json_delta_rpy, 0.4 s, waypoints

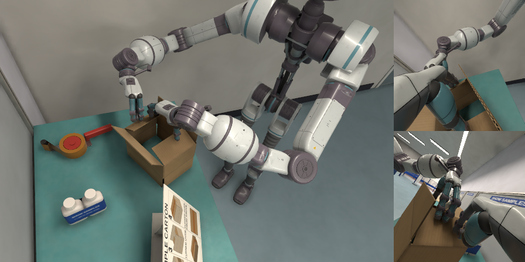R 608 -361 224, 38 44 -81, 52 63 58, 0, tips 19 56 149, 34 60 153, 5 64 154. L 564 -249 230, -3 -12 -99, 17 98 -12, 119, tips 22 16 151, 30 -130 154, 5 -130 154. Base. Camera 1120 206 1137, -54 -29 -79, -60 79 11

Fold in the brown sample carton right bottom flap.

{"right": {"position": {"x": 16.2, "y": -10.0, "z": 66.3}, "rotation": {"roll": 1.8, "pitch": -1.4, "yaw": -6.3}, "thumb": {"thumb_x": 0.0, "thumb_y": -7.0, "thumb_z": 2.0}, "index": {"index_x": -1.0, "index_y": 6.0, "index_z": 2.0}, "middle": {"middle_x": 0.0, "middle_y": 1.0, "middle_z": 1.0}}, "left": {"position": {"x": -1.1, "y": -3.6, "z": -24.3}, "rotation": {"roll": 5.3, "pitch": -1.1, "yaw": -0.2}, "grip": 0.92, "thumb": {"thumb_x": 1.2, "thumb_y": -5.8, "thumb_z": 1.8}, "index": {"index_x": 0.0, "index_y": 0.5, "index_z": 0.6}, "middle": {"middle_x": 0.0, "middle_y": 0.2, "middle_z": 0.0}}, "base": {"forward": -0.1, "left": 0.1, "turn_left": 0.0}}
